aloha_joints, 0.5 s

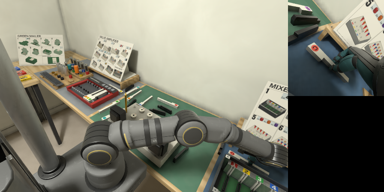R joints 44 71 -16 43 56 51 -75, 519 -419 20, 0 0 -100, 100 -3 0, 7, tips 13 30 106, 18 50 107, 3 49 106. Torso joints 541. Base. Camera -90 -268 610, 66 51 -56, 64 -77 5
[0.768, 1.239, -0.285, 0.755, 0.973, 0.889, -1.315, 0.08, 0.013, 0.030, 0.106, 0.018, 0.050, 0.107, 0.003, 0.049, 0.106, 0.541, 0.000, 0.000, 0.000]

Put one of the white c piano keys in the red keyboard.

[0.577, 0.820, -0.364, 1.193, 0.959, 0.869, -1.282, 0.00, 0.012, 0.052, 0.098, 0.017, 0.039, 0.103, 0.004, 0.037, 0.100, 0.540, 0.000, 0.000, 0.000]
